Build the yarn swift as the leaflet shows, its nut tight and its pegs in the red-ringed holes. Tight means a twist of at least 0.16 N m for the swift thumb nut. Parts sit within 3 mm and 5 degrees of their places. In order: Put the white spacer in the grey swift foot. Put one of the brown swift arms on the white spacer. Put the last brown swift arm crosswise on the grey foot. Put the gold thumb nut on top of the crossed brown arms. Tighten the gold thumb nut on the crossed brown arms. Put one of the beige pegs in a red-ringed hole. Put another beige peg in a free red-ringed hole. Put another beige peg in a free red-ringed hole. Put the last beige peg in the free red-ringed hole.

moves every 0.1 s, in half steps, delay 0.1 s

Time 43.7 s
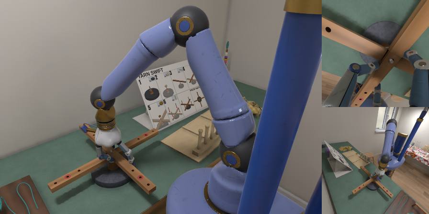C528 R457642412500600505574497567083t500502641i558541646m439543646e517525399

R502504501492500501500
hold
hold
R500500503496496499500
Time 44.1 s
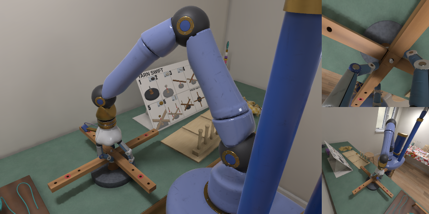C528 R457641412500600502574499567083t500502641i558541646m439543646e518525400

R500494503491494499500
R499492502490496500500
R498494503492500501500
R499496502492500501500
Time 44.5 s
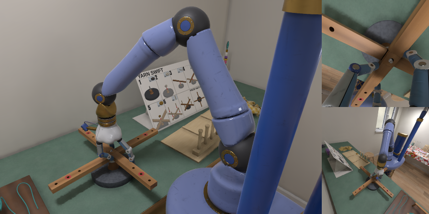C528 R457640413500600496573503569082t500502641i558541646m439543646e519526402

R499498502
R499500502497500500500
R499502502
R500504500
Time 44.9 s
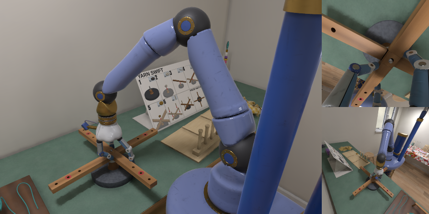C528 R457640413500600494573505568082t500502641i558541646m439543646e519526403

R502504501
R507504500
R510504500
R510504500
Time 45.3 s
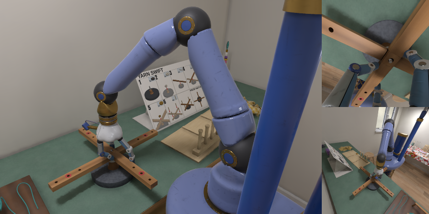C528 R458640413499600494572505569082t500502641i559540646m440543646e520526403

hold
R504504501
R502506501501502498500
R498508499504502498500
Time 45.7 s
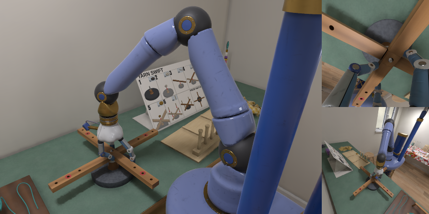C528 R458641413499600495572504569081t500501641i558539646m440544646e519526402

R497508498506500499500
R497506500
hold
hold
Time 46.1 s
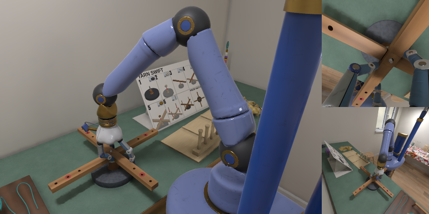C528 R458641413500600498572501569082t500502641i558540646m440544646e519526401

hold
R500500500500502500500
R501498498503502502500
R500498497501500506500
R501498496500500507500
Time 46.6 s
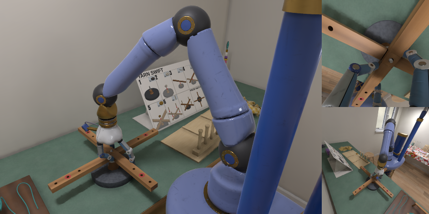C528 R458641412498600499573502569082t500502641i558540646m440544646e519525400

R501498498500500507500
R501500498501500506500
hold
R500502500
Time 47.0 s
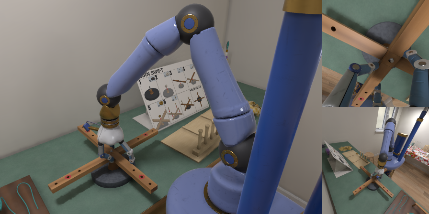C528 R458641412494600500573505568082t500502641i558540646m440544646e521524400

hold
R500502503
R500502507
R502500511
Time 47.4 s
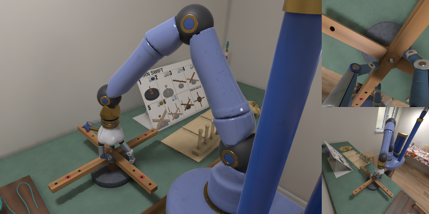C528 R458642412494600499573505568081t500502641i558539646m440544646e520524400

R500498510
hold
R500500507500500500500
R499502504501500498500
R499502502501500496500
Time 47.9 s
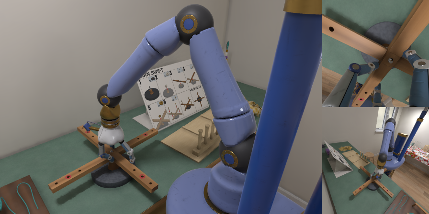C528 R458642413495600499572505569081t500501641i557539647m439544646e520525400

R498502499500500493500
hold
hold
hold
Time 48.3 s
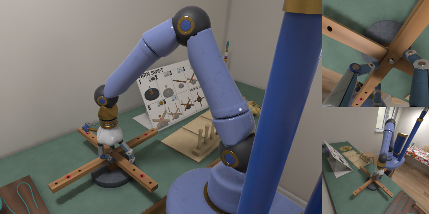C528 R458642413498600499573502569081t500501641i558539647m440544646e519525401

R499502502500500497500
R499504502
R500506500
R500506500501500498500
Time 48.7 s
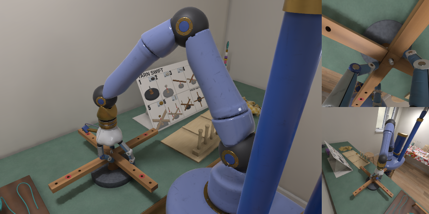C528 R458643413499600499573501569081t500501641i558539647m440544646e518526401

hold
hold
Rt500502499i503502501m495503500
Rt500484503i507504500m493504499
